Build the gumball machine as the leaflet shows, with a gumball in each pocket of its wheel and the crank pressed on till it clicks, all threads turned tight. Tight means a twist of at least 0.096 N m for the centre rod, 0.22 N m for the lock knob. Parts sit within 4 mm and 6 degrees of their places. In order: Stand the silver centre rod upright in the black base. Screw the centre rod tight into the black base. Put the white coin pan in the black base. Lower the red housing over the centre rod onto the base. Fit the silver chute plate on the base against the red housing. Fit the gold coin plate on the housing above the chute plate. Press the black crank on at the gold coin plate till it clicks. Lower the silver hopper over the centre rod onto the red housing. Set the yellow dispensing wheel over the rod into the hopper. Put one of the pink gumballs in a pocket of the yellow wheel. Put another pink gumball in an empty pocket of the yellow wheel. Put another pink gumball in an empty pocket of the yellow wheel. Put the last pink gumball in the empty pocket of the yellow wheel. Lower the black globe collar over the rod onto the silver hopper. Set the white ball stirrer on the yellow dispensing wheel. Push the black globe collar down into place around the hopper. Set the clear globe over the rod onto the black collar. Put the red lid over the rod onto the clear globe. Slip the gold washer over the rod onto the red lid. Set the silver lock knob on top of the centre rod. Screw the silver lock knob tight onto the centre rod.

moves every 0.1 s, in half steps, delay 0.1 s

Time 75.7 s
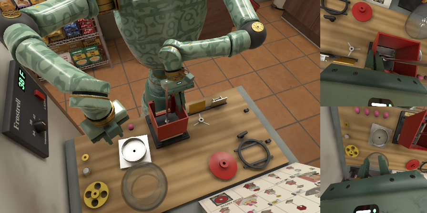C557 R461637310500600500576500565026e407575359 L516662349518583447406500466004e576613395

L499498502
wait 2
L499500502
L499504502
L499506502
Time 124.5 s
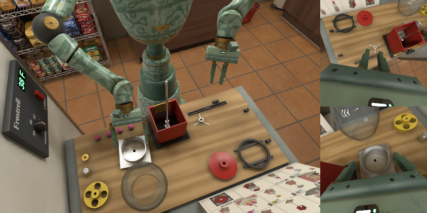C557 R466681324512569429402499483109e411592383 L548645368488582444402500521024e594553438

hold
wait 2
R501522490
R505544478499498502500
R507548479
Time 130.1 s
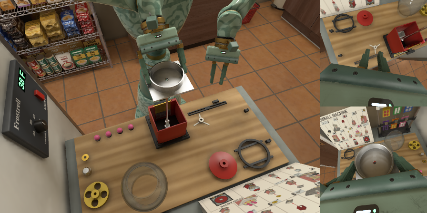C557 R501611345523570432406500467101e419551382 L548645368488582444402500521024e594553437

hold
hold
R497502501
R497506501
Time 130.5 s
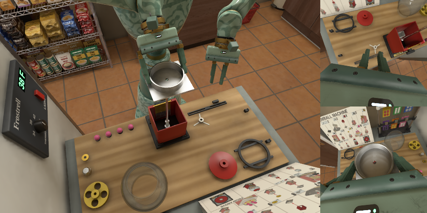C557 R501611345523570432406499467101e419551381 L548645368488582444402500521024e594553437

R499508502
R499508502
R499508502
R499510502
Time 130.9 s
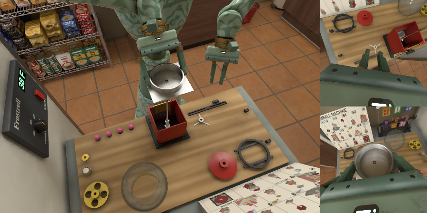C557 R501613345523570432406499467101e419552381 L548645368488582444402500521024e594553437

R499510502
R499508502
R499508502
R500508500
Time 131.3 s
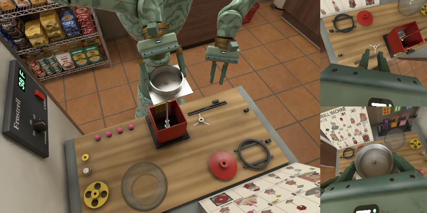C557 R501616345523570432406499467101e419554381 L548645368488582444402500521024e594553437

R500508500
R499508502
hold
hold
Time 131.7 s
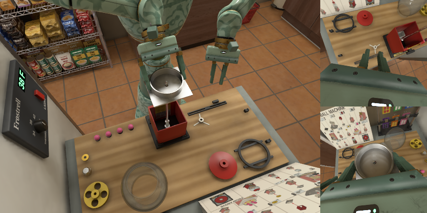C557 R501617345523570432406499467101e420555380 L548645368488582444402500521024e594553437

hold
R499528502
R499560502e517528493
R500582500499500502500e516542490
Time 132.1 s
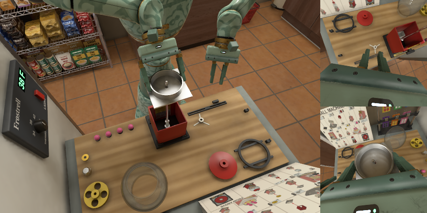C557 R501626345523569432406499467101e421558380 L548645368488582444402500521024e594553437

R500584500
R497588501
R499584502
R497586501
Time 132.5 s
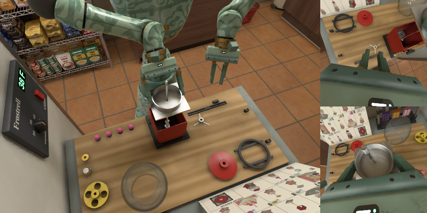C557 R501642345523570432406499467101e425570378 L548645369488582444402500521024e594553438

R499584502
R499566502
R499546502
R499522502
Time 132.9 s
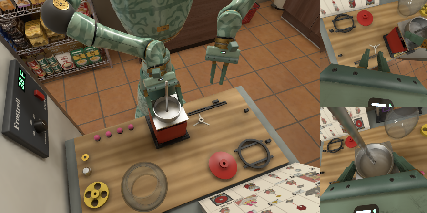C557 R501656345523570432406499467101e427579378 L548645368488582444402500521024e594553438

R499506502
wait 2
R499500502
R499504502
R499508502
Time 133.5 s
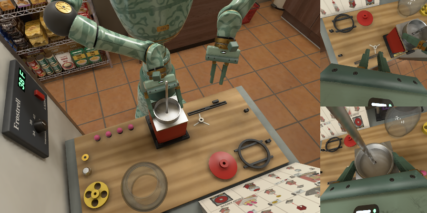C557 R501658345523570432406499467101e427581378 L548645368488582444402500521024e594553438

R499508502
R499508502
R499508502
R499498502
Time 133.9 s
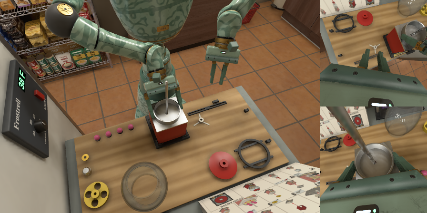C557 R501660345523569432406499467101e428582378 L548645368488582444402500521024e594553438

hold
hold
hold
hold
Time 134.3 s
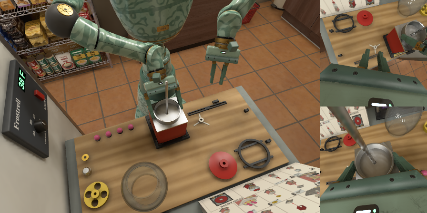C557 R501660346523570432406499467101e428582378 L548645368488582444402500521024e594553438

hold
R500498500500500500510
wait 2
R494482511
R490456526
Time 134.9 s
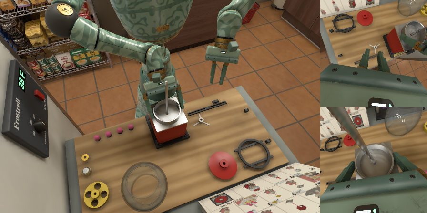C557 R501659346523570432406499467110e427581378 L548645368488582444402500521024e594553438

R485434539
R483424545
R459436531504506501500
R422460508508516501500
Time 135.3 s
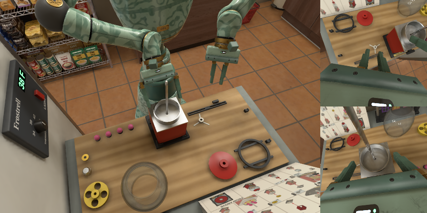C557 R498646353523570432406499467110e420573378 L548645368488582444402500521024e594553438

R392486484510522501500
R379500465512526502500e410484526
R377506452514528502500e417486530
R381508445514528502500e420488533
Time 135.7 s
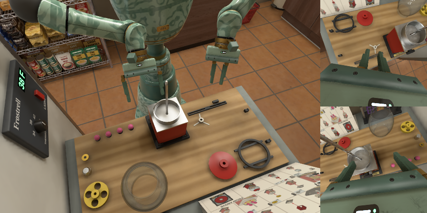C557 R476643349512575435402500483110e402569384 L548645368488582444402500521024e594553438

R391508442512526502500e438492530
R395508441512526502500
R415506450510522501500
R441504466506516500500
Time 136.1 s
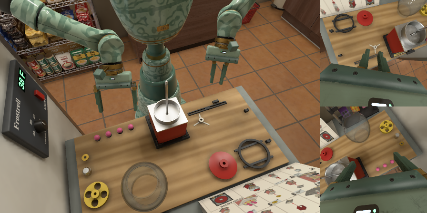C557 R453645337499581441400500501110e391568389 L548645368488582444402500521024e594553438

R470500482503508499500
hold
hold
hold
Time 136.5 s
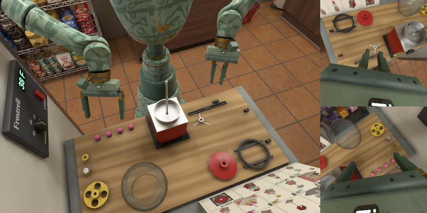C557 R447645333497582443400501506110e389568391 L548645368488582444402500521024e594553438

R499500502
hold
B503501500
B507504500
B512507500
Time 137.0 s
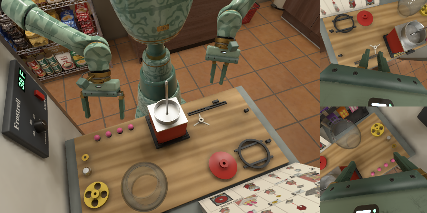C557 R448645332497582443400501506110e390568390 L549645367488582444402501521024e595553437

B517509501
B521510501
B524511501
B525513500
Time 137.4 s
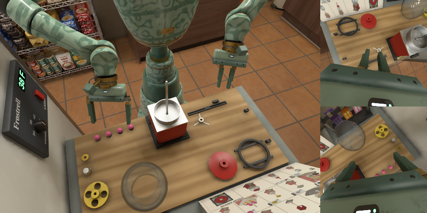C557 R456645325497582443400501506110e397568383 L557645360488582444402500521024e601553431

B526513500
B526513500
B525513501
B523512501
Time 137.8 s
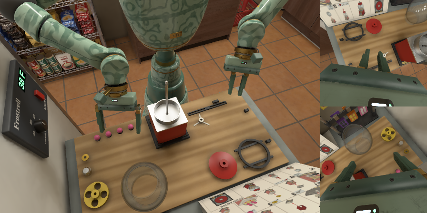C557 R464645318497582443400500506110e406568375 L565645353488582444402500521024e610553422

B520510501
B516508500
B512506500
B507503500
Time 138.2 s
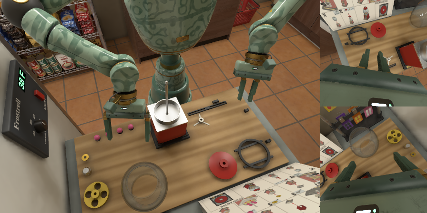C557 R470645312497582443400500506110e411568369 L571645348488582444402500521024e616553417

hold
hold
hold
hold
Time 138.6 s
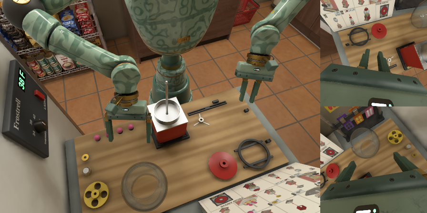C557 R470645312497582443400501506110e412568369 L571645347488582444402500521024e617553417

hold
R471516491496500501488 L517476518500478500500e523500520
R439532480491498501470 L531450540500456500500e542498539
R414548472487496500500e450540537 L543430556500440500500e546496546
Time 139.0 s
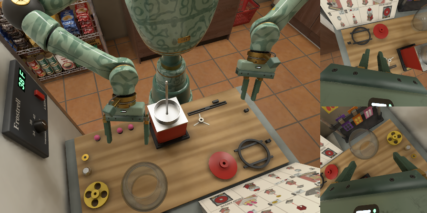C557 R463650309497580440400500505080e409570371 L576639352499582443400500501024e621553420

R406554466485496500481e452544537 L547424562500434500500e535490541
R403564456485498501500 L551424563501430498500e517468533
R412570448485498501488 L550430560501434498500
R425576440483496501500 L540444546501448498500
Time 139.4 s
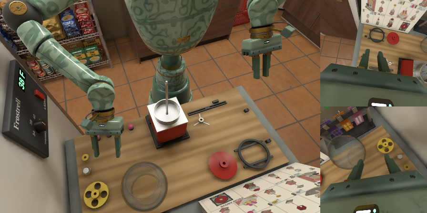C557 R446662301498574433400500503049e402579376 L584625364522582447408500461024e625547428

R438580432483496501500 L526460531501464498500
R454580428485496501500 L513480517503480499500
R468578431487496500500
R481558450490498499500
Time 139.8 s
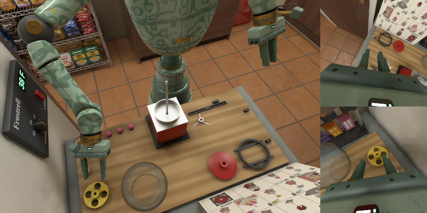C557 R435678287500567426400500500049e410591373 L588620368531582452416500446024e624541430

R490536467494500500500
R497516484496500501500
hold
hold
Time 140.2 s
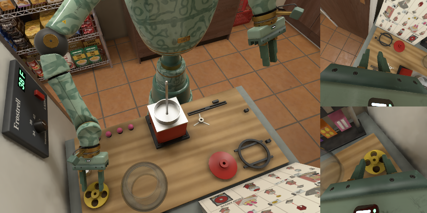C557 R434683282500564423400500499049e414596372 L588620368531582452416500446024e624541429

hold
hold
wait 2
R501516492
R500532481
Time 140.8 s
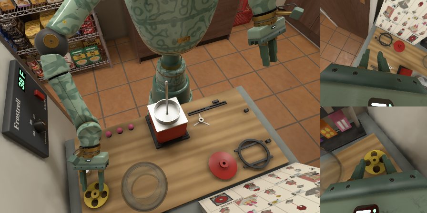C557 R434685282500564423400500500049e415598371 L588620368531582452416500446024e624541429

R500534479499500502500
R501524484
hold
hold
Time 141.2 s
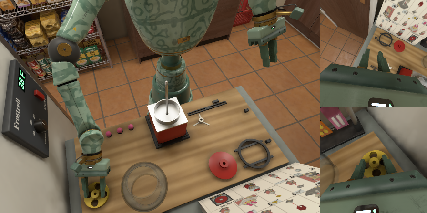C557 R434690278500564423400499500049e422603370 L588620368531582452416500446024e624541429

hold
R500500500500500500460
R500500500500500500460
R500500500500500500460
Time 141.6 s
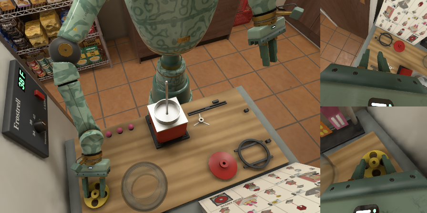C557 R434690278500564423400499500028e422603370 L588620368531582452416500446024e624541429

R499498502500500500490
R499498502500500500490
R500498500500500500490
hold
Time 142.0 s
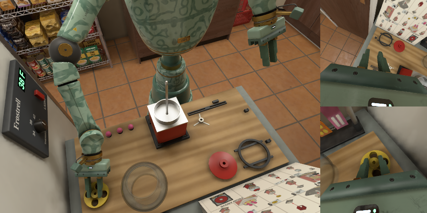C557 R434690278500564423400499500028e422603370 L588620368531582452416500446024e624541429

hold
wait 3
R501468503
R503436505
R512412521500510500500
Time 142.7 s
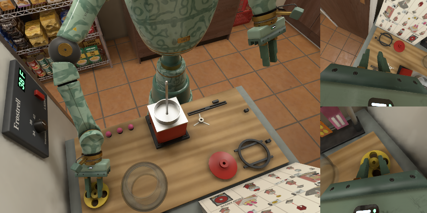C557 R435684278499564423400499500028e418598370 L588620368531582452416500446024e624541429

R527402540500522500500
R539398555500530500500e462430507
R544400560500532500500e475444505
R549400562501534498500
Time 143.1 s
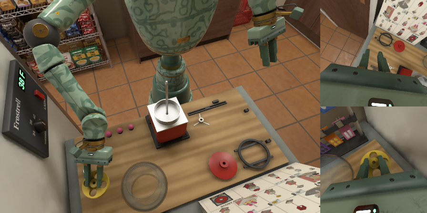C557 R440666287488564424401499515028e410584371 L588620368531582452416500446024e624541429

R553404563503536499500
R564410563502538501500
R575416560499540502500
R585422557499540502500e575478455
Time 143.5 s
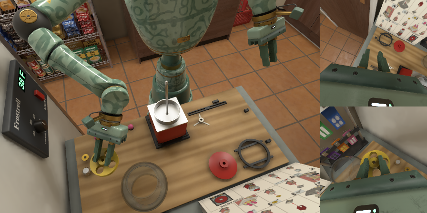C557 R452647299469564430408500540028e414579368 L588620368531582452416500446024e624541429

R590426554500540500500e596470451
R594426553502540501500
R594428553502540501500
R595426552500540500500
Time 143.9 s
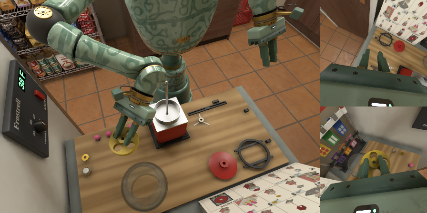C557 R471632310451564441423500563028e434571359 L588620368531582452416501446024e624541429

R595428552500540500500
R596426554500542500500
R598430555500542500500
R596434554500540500500
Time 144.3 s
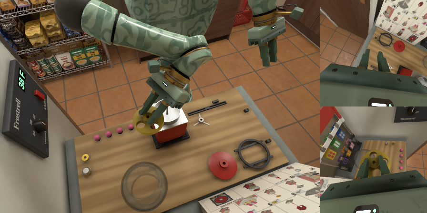C557 R490617321437564457444500583028e462555358 L588620368531582452416501446024e624541429

R590442552500538500500
R569456541501528498500
R545472525501518498500
R519486512
